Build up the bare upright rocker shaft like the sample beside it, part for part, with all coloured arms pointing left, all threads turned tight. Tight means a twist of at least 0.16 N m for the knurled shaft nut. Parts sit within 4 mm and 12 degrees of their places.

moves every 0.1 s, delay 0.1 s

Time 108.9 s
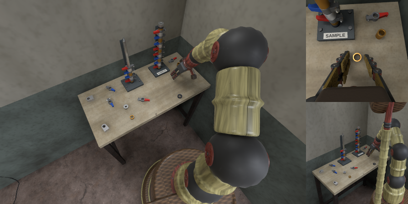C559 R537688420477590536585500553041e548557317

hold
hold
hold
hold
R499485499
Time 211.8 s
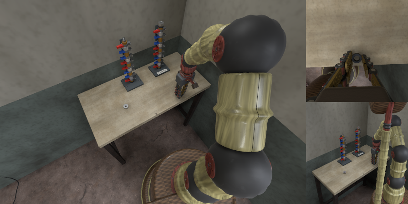C559 R541685380500600500585500553027e542544304

R474448503
R468445505
R464443506
R462445507500500501500
R461446508
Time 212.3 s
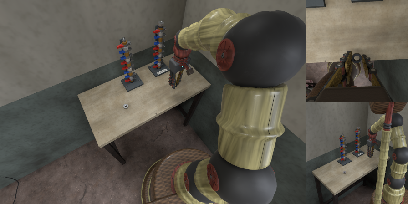C559 R528661382500600501585500553027e539537293

R460447510
R459448511500500501500
R458449513
R458451513
R458452515
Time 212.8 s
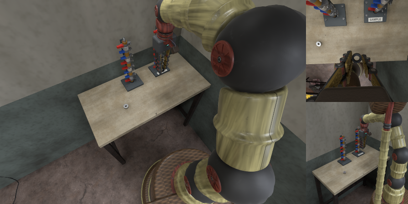C559 R508635387500600501585500553027e535534290

R457454517
R456455518
R454457520499500500500
R454459521
R455465523
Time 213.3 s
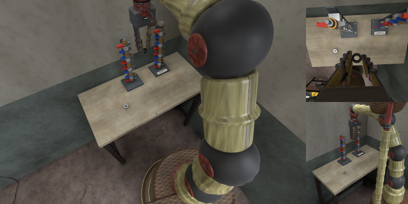C559 R486612395500600501585500553027e527536299

R458471523
R465481521
R472491517
R484502510
R493508505
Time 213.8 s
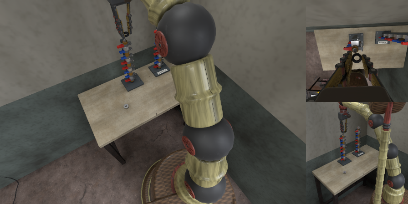C559 R466600405500600500585500553027e515544313

R500507501
hold
hold
hold
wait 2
R502498499
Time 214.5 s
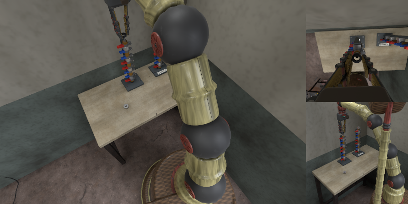C559 R464602406500600500585500553027e514546315

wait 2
R502503499
R502507499
R502510499
R501509500500500500500
R502510499
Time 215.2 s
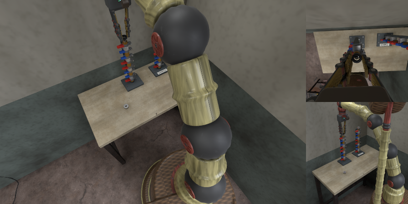C559 R464606406500600500585500553027e514546314

R501509499
R502505499
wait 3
R502498499500500500512
R501498499
hold
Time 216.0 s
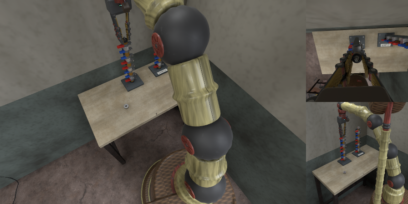C559 R464609406500600500585500553027e514546314

hold
hold
hold
hold
hold
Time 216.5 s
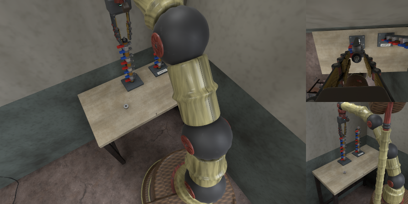C559 R464609406500600500585500553039e514546314

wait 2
R506492492
R509486486
R510484482
R508492481500499500507
R504509478500498500500
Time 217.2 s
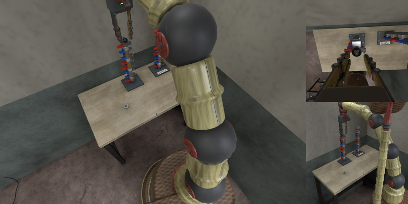C559 R467606402500600500585500553039e516543310

R501525473500496500500
R498538467500494500500
R497545464500493500500
R495550463500492500500
R495553465500492500500
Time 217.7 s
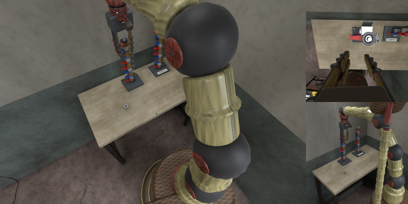C559 R466619389500600500581500559046e520538299

R494553466499492500500
R495553467499492500500
R494553468500492501500
R494554469500493501500
R493554470500495501500
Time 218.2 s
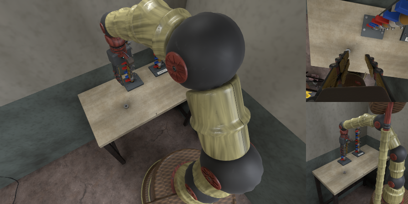C559 R464647372500600500571500570046e519538293

R493553473
R494548477
R496541482
R498530490
R500521496
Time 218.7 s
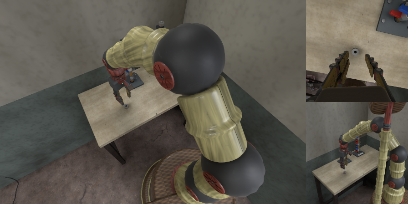C559 R460673360500600500568500573046e514543295

R501510500
R502503499500500500500
hold
hold
R500498500
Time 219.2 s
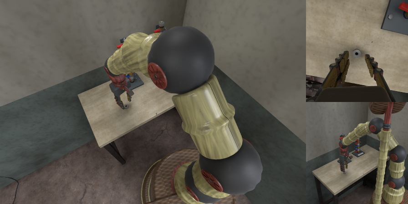C559 R460679359500600500568500573046e512544297

R500502500
R500508500
R501515499
R501518499
R501516499
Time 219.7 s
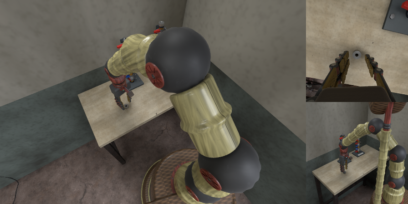C559 R460683359500600500568500573046e511546298

R501511500
R501506500500500500471
hold
R501500499
hold
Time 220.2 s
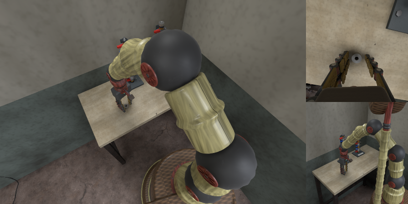C559 R460689359500600500568500573046e509548301

hold
hold
hold
hold
hold
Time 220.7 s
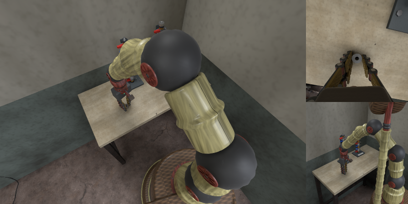C559 R460689359500600500568500573027e509548301

hold
R501484500
R501468501
R501448505501498501500
R503439508500496500500
R503433513500493500500
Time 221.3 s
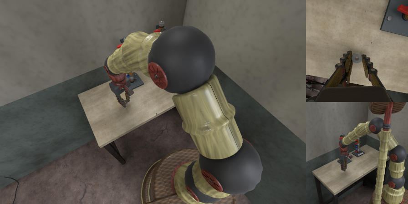C559 R460675360500600501567500574027e513544297

R503433516500490500500
R503433519500488500500
R503432521500488500500
R504434523500488500500
R505435525500488500500
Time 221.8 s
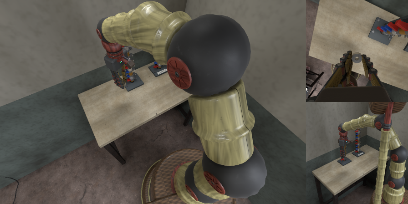C559 R461643369499600500553500585027e520537291

R505437528500488500500
R505438531500488499500
R505441534500487499500
R506443538500487499500
R506451543500487500500
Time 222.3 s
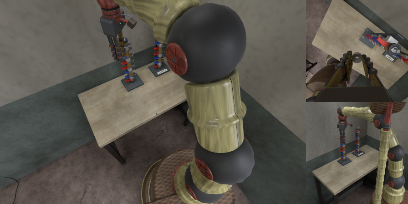C559 R463612384500600500534500594027e520536296

R507461546501488500500
R506478544501491500500
R505492537501494500500
R503504523
R502508511501498500500
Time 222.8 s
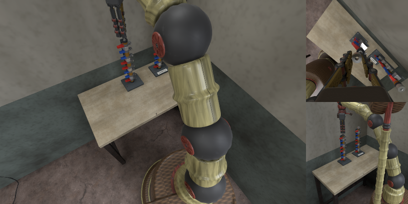C559 R464599404500600499519501598027e514544312

R502505502
hold
hold
hold
hold
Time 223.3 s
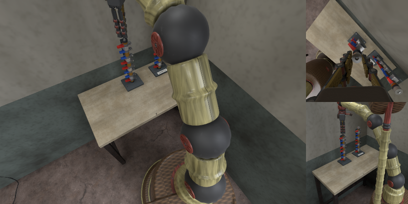C559 R464601406500600500518500598027e514545315

hold
R501501499
R501504499
R501506499
R502505499
R502504499
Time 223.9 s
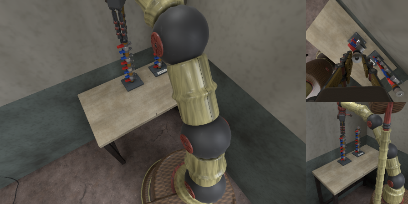C559 R464604406500600500518500598027e514546315

R502503499
R502502500
hold
hold
R501500499500522500500
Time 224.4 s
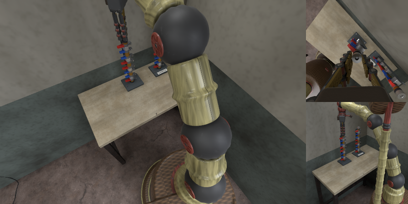C559 R464605406500600500518500598027e514546315

R501500498500543500500
R501500498500555500500
R501500498499556500500
R501500498499556500500
R501500499499556500500
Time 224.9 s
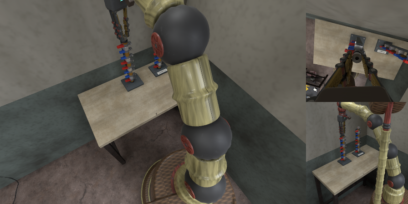C559 R464605406500600500574500567027e514545314

R501500499499557500500
R501500499500557500500
R501500499500556500500
R501500499500556500500
R501500499499556500500
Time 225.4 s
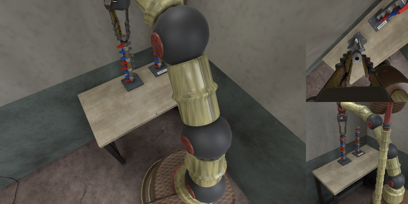C559 R464605406500600500597500477027e514546314

R502500499499556500500
R502500499499556500500
R502500499500556500500
R502500499500556500500
R502500499499553500510
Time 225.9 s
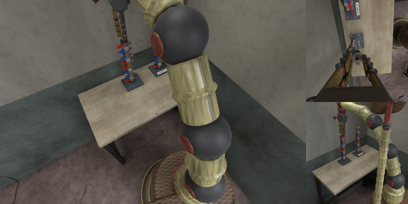C559 R464605406500600500537500407027e514546314

R502500499499535500500
R502500499500516500500
R502500498500504500500
hold
hold
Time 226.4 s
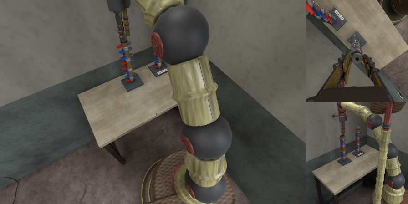C559 R464606406500600500486500401037e514545314

hold
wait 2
R502498499500477500500
R502498499501454500500
R502498499501441500500
R501498499500440500500
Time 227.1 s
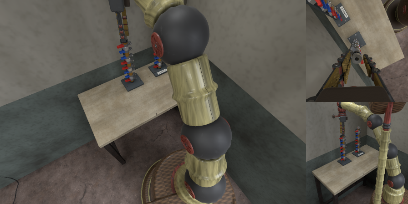C559 R464606406500600500516500401037e514545314

R501499499500440500500
R501499500500440501500
R502498499501440501500
R502497499501440500500
R502498498501440500500
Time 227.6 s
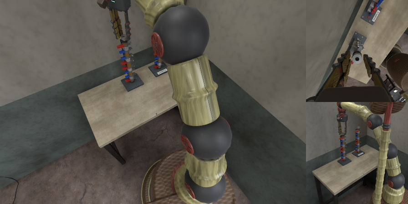C559 R464606406500600500593500463037e514545314

R501499499500440500500
R502499499500440500500
R501499500501440500500
R501498499501440500500
R501498499501440500500
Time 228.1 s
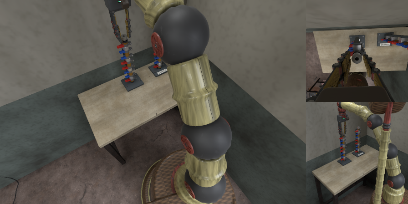C559 R464606406500600500579500562037e514546314

R502498499500440500500
R502499499500440500500
R501498499500440501500
R501498499501440501500
R502498499501441501500
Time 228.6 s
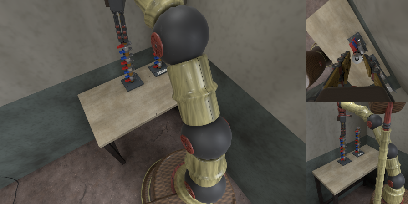C559 R464606406500600500487500599037e514546314

R502498499501441500478
R501498499501440500500
R501499499501443500500
R501499499500463500500
R502498499500485500500
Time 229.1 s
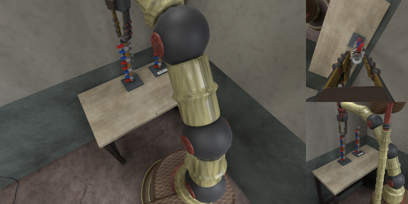C559 R464606406500600500409500541036e514545314

R501498499
hold
hold
R502498499500523500500
R502498499500546500500
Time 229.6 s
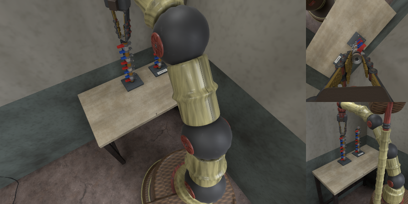C559 R464606406500600500404500528027e514546314

R502498499499559500500
R502498499499559500500
R502498498499560500500
R502498498499560500500
R502498498499560500500
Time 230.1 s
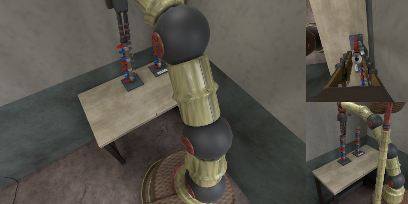C559 R464606406500600500463500593027e514545314

R502498498499560500500
R501498498499560500500
R501498498498560500500
R501498498498559500500
R501498498499559501500
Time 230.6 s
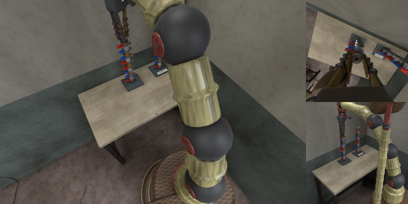C559 R464606406500600501562499579027e514545313

R501498498499560501500
R501498498499560501500
R501498498499560500500
R501498498499560500500
R501498498499560500500
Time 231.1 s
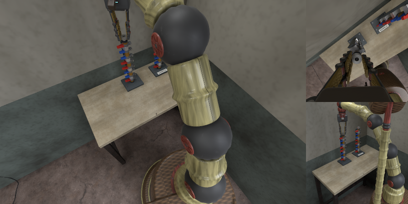C559 R464606406500600500599500488027e514545314

R501498499500560500500
R501498499500560500500
R501498499499560500500
R501498499499559500500
R501498499500556500510
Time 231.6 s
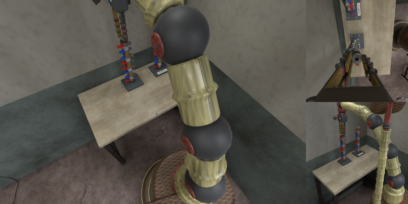C559 R464606406500600500540500408027e514546314

R501498499500538500500
R501498499500517500500
hold
hold
hold
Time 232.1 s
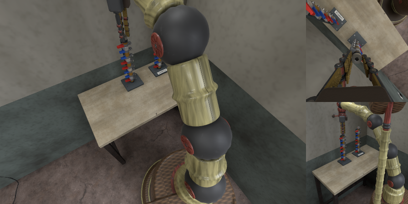C559 R464606406500600500486500401032e514545314

hold
hold
hold
R501499499500477501500
R501499499500454501500
R502498499500441500500
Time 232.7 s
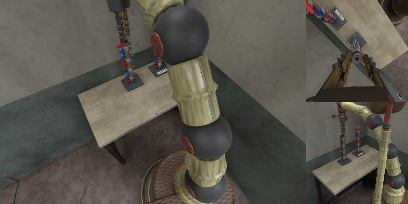C559 R464606406500600500496500400037e514546314

R502498499501441500500
R501498499501440500500
R501498499501440500500
R501498499500440500500
R502499499500440500500
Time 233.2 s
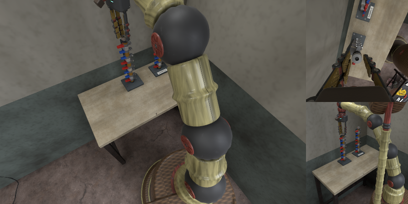C559 R464606406500600500583500445037e514545314

R502499499500440501500
R502498499501440501500
R502498499501440500500
R501498499501440500500
R501499499500440500500
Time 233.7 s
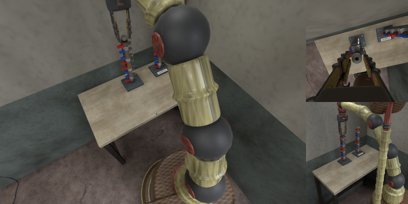C559 R464606406500600500590500544037e514545314

R501498499500440500500
R502498499501440500500
R501498499501440501500
R501498499501441500500
R501499499501441500500
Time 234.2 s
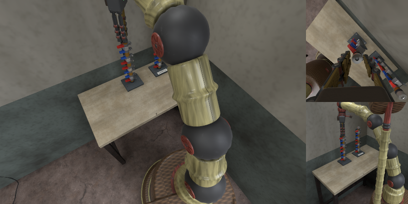C559 R464606406500600500508500600037e514545314

R501499499501440500500
R502498499500440500477
R502498499500440500500
R501498499500444501500
R501498499500463501500
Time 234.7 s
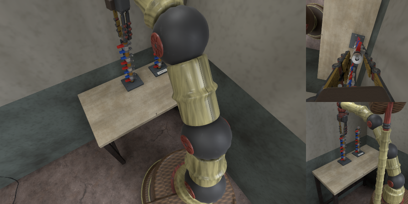C559 R464606406500600500418500558037e514546314

R502498499501484500500
hold
R502498499500500500500
hold
hold
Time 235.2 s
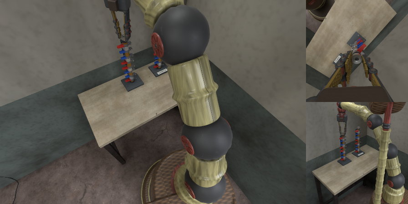C559 R464606406500600500404500527027e514545314

R502499499500524500500
R502499498500547500500
R502499498500559500500
R502499498499559500500
R502499498499560500500
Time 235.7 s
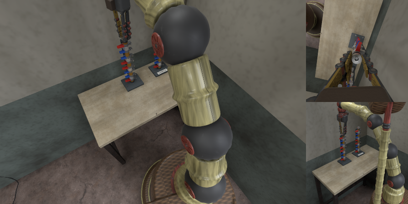C559 R464606406500600500429500570027e514545314

R502499498499560500500
R502499498499560500500
R502499498499560500500
R501499498498561500500
R501499498498561500500
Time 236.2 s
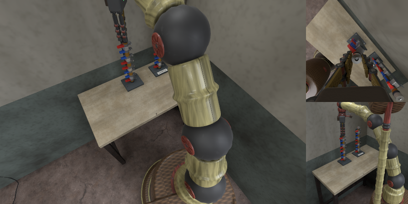C559 R464606406500600501524499597027e514545313

R501499498499560500500
R501499498499560500500
R501499498499560501500
R501499498499560501500
R501499498499560501500
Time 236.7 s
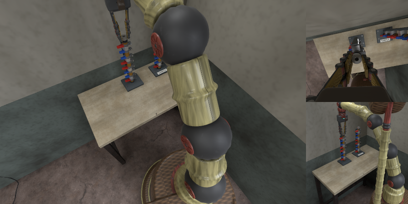C559 R464606406501600500596499529027e514546314

R500499498499560501500
R500499498499560500500
R500499498499559500500
R500499499500559500500
R500499499500560500500
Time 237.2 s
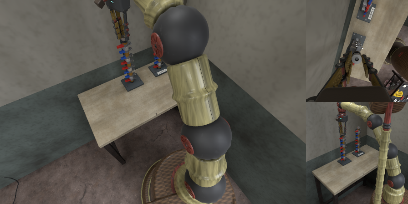C559 R464606406500600500574500432027e514546314

R500499499500560501500
R501499499499556501510
R501498499499538501500
R501498499500517500500
R501498499500504500500
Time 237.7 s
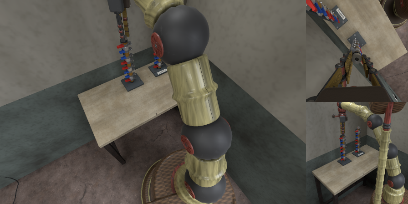C559 R464606406500600500490500401028e514546314

hold
hold
hold
hold
R501499499501477500500
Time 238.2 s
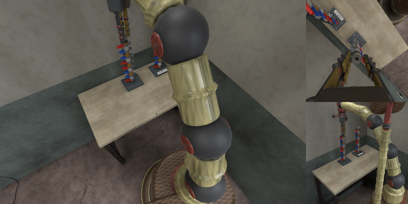C559 R464606406500600500486500401037e514546314

R501499499501454500500
R501498499501441500500
R502498499500440500500
R502498499500440500500
R502499499500440501500
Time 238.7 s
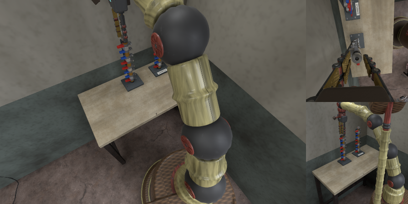C559 R464606406500600500554500416037e514545314

R501498499500440501500
R502498499501440500500
R501498499501440500500
R501498499501440500500
R501499499500440500500
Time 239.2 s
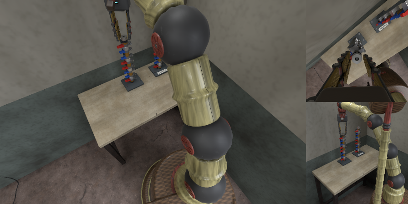C559 R464606406500600500600500504037e514545314

R502499500500440500500
R502499499500440500500
R502498499501440501500
R501498498501440501500
R501498499501440500500
